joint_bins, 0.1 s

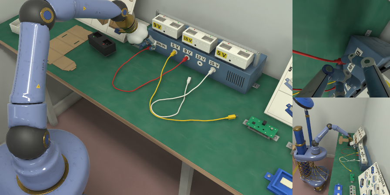R joints -38 41 -36 86 13 32 21, 694 87 55, 50 -15 -85, 82 -24 53, 18, tips 0 28 102, 11 2 142, -11 1 142. Torso joints 417. Base. Camera -146 -605 877, 53 45 -72, 64 -77 -1

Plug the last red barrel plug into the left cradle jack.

136 118 136 131 128 127 112 25 128 128 128 128 128 128 128 128 128 128 128 128 128
